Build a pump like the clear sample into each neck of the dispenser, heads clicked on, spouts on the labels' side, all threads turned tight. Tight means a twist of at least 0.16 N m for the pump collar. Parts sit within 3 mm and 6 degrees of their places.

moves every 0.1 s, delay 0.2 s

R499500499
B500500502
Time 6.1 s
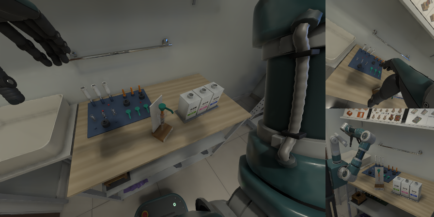C547 R442525296501600499474501597096t515488623i521606624m504606625r487607622l472604602e528486295 E485547

B499499508
R500500498 B499498516
B498497525
B498497533
B497496541
B496495548
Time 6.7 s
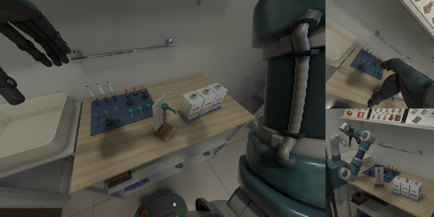C547 R442525296501600499474501597096t515488623i521606624m504606625r487607622l472604602e527486295 E485547

B496494555
B496493561
B496493567
B495492572
B494492576
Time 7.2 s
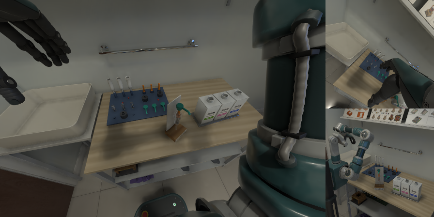C547 R442525296501600499474501597096t515488623i521606624m504606625r487607622l472604602e527486296 E485547

B494491580
B494491583
B494491585
B494491586
B494490587
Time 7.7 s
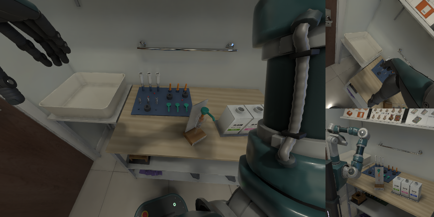C547 R442525296501600499474501597096t515488623i521606624m504606625r487607622l472604602e526486296 E485547

B494490587
B494491586
B495491584
B495491581
B495491577
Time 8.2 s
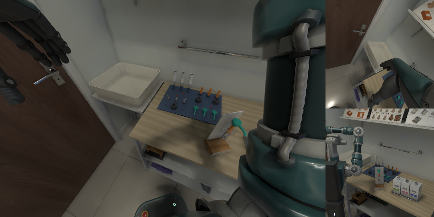C547 R442525296501600499474501597096t515488623i521606624m504606625r487607622l472604602e526486296 E485547

B495492573
B495493568
B495494563
B496494557
B496494550
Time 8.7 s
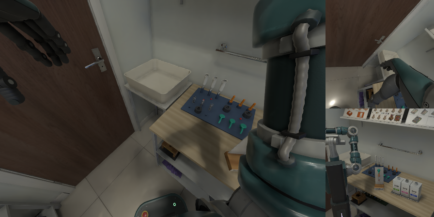C547 R442525296501600499474501597096t515488623i521606624m504606625r487607622l472604602e528486295 E485547

B497495542
B497497535
B498498527
B499498519
B499498510
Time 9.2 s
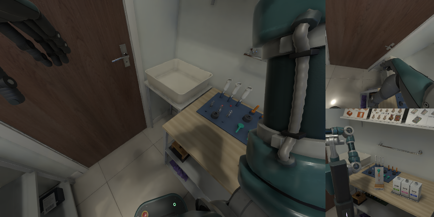C547 R442525296501600499474501597096t515488623i521606624m504606625r487607622l472604602e527486295 E485547

hold
hold
hold
hold
hold
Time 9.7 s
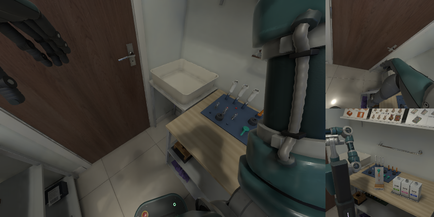C547 R442525296501600499474501597096t515488623i521606624m504606625r487607622l472604602e528486295 E485547

Rr500499500
Ri501500500m501500500r500482501l500495503
Ri502500500r501452490l503467506
Ri502500500m502500500r502439461l507440489
Rr502458450l507444459
Rl502473455
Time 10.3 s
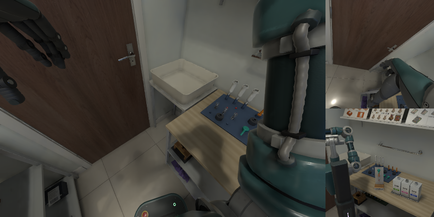C547 R442525296501600499474501597096t515488623i523605624m505606625r488555608l476566607e528486295 E485547

Rr501498482l501496474
Rl500501491
Rr500500498l501500498 E499500
Rr500500498l501500498 E486500
Rl500500498 E461499
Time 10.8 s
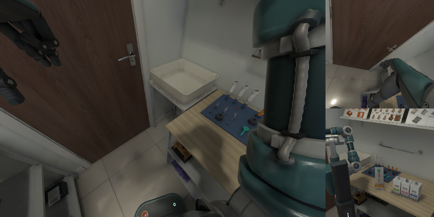C547 R442525296501600499474501597096t515488623i523606624m506606625r490540568l479538562e528486295 E485547

Rl500500498 E428497
E395496
E368495
E351495
E347495
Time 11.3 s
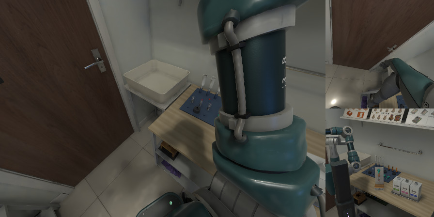C546 R423525271501600499440501580096t515488623i523606624m506606625r490540566l479539560e503486302 E463547

E355495
E374496
E404497
E440498
hold
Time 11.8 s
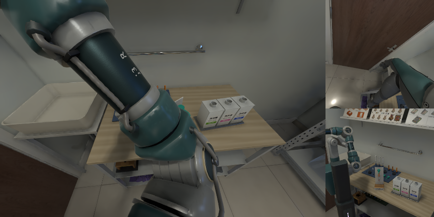C545 R417526212501600500402501520096t515488623i523606624m506606625r490540566l479539560e456486288 E422545

hold
hold
hold
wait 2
R491506509t500502501i500495501m500498500
R480513520t500507501i500489501m500492500
